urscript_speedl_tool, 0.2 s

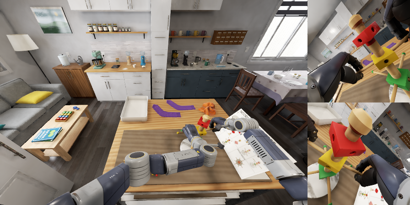R 404 571 445, 2 100 9, -11 -8 99, 2, tips 15 39 123, 23 57 125, 6 57 124, -10 40 63, -21 39 57. L 223 570 422, -7 85 53, 8 53 -84, 7, tips 14 -36 125, 24 -58 126, 6 -58 126, -10 -42 56, -22 -42 51. Base. Head 0 37. Camera 1712, 0 61 79, 100 0 0

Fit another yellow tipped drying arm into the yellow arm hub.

speedl(in_tool([-0.026, 0.001, -0.018, 0.00, 0.00, 0.00]), a=5) # right
rq_move(188) # right
set_thumb([-0.004, -0.013, -0.001]) # right
set_index([0.000, 0.022, 0.001]) # right
set_middle([0.000, 0.017, 0.000]) # right
set_ring([0.000, -0.005, 0.003]) # right
set_little([0.000, 0.000, 0.000]) # right
speedl(in_tool([-0.024, 0.005, -0.021, 0.00, 0.00, 0.00]), a=5) # left
rq_move(220) # left
set_thumb([-0.002, 0.017, 0.002]) # left
set_index([0.001, -0.013, 0.001]) # left
set_middle([0.000, -0.013, 0.002]) # left
set_ring([0.000, 0.000, 0.000]) # left
set_little([0.000, 0.000, 0.000]) # left
set_base([0.000, 0.000, 0.00])
set_head([0.00, 0.00])
